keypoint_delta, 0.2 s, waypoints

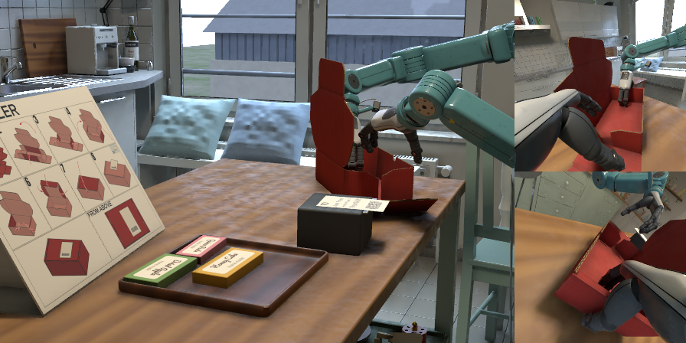R 232 384 1762, 0 100 5, 2 5 -100, 50, tips 15 14 125, 21 79 125, 4 80 125. L 282 281 1505, 22 82 53, 80 16 -58, 87, tips 15 4 125, 21 -98 125, 4 -98 125. Base. Camera 1253, 0 21 98, 100 0 0

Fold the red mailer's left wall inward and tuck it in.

R500510499501498510501502501t500500500i500507500m500501501 L490493503493514461503514488t500500500i500500500m500500500 B500500500
